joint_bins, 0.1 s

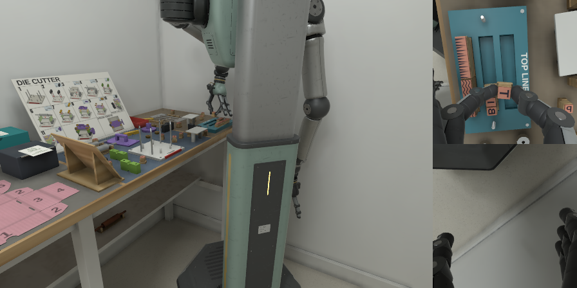R joints -17 10 -2 45 -6 -28 2, 150 -335 433, 1 -5 -100, 99 11 0, 126, tips 0 -75 145, 23 74 147, 0 74 147, -23 74 147. L joints 93 -6 -120 84 -72 13 33, 433 -12 894, -12 21 -97, 83 55 1, 13, tips 0 15 145, 23 -89 140, 0 -15 147, -23 -90 140. Torso joints 817. Base. Camera -863 419 1207, 89 -31 -34, -32 -95 2

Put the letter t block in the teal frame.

128 128 128 129 128 128 128 255 128 128 128 128 128 128 128 128 128 128 128 128 126 128 128 128 129 127 135 0 128 128 128 128 128 128 128 128 128 128 128 128 128 128 128 128
